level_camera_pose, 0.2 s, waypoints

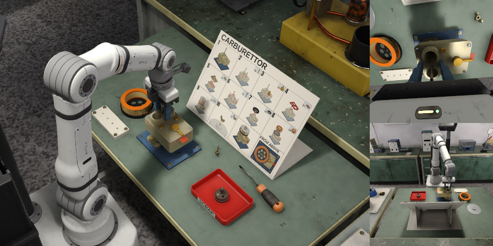R -74 1165 1131, -1 100 -1, 62 0 -78, 40. Base. Camera 1292, 0 73 68, 100 0 0
R482791533499600499562500422040 B500500500

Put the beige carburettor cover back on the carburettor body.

R482792533500600499562500422052
